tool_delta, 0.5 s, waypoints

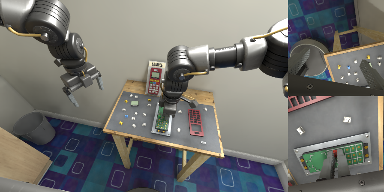R 107 501 338, 0 100 0, -22 0 -98, 8. L -224 389 365, 0 100 0, 64 0 77, 110. Base. Camera 541, 0 73 68, 100 0 0

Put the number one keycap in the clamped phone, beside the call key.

R500500500500500500515 L500500500 B501500500
